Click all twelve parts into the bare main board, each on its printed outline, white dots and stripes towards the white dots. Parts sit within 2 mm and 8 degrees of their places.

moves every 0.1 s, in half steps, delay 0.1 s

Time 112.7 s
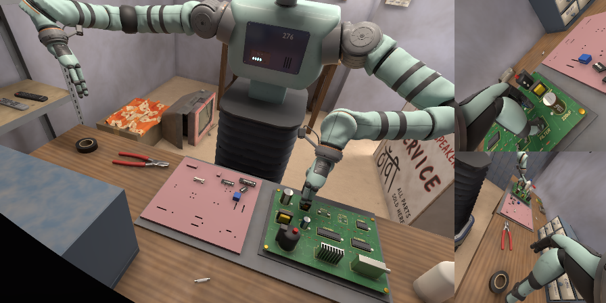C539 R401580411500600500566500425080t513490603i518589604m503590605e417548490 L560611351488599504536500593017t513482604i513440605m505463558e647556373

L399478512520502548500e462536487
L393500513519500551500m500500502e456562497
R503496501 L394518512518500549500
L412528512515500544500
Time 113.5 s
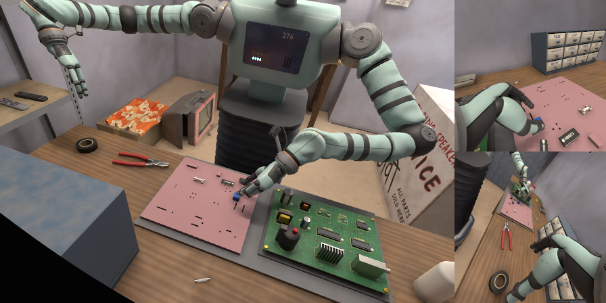C539 R401580411500600500566500425080t513490603i518589604m503590605e417548490 L523615355438574525537500593016t513480605i513441605m505464562e633578376

hold
L503502501
hold
hold
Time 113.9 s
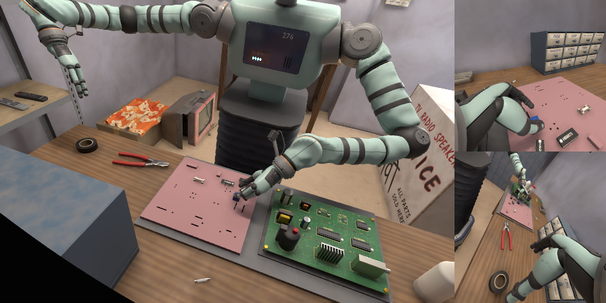C539 R401580411500600500566500425080t513490603i518589604m503590605e417548490 L522617356436573525537501593016t513480605i513441605m505464562e633579377

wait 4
L503500501
L503502501502500499500
L502510499
L504516498
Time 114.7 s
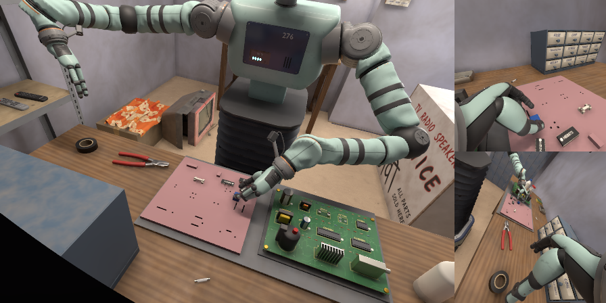C539 R401580411500600500566500425080t513490603i518589604m503590605e417548490 L522617356437573525537500593016t513480605i513441605m505464562e632579377

L503520501
L503520501
L503512501
L503504501
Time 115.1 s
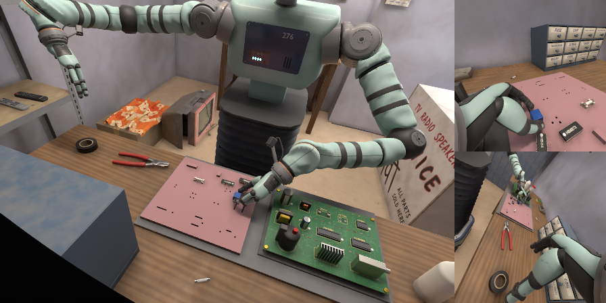C539 R401580411500600500566500425080t513490603i518589604m503590605e417548490 L523622355437573525537500593016t513480605i513441605m505464562e632582378

L503502501500498500500
hold
hold
L501496502t500496500
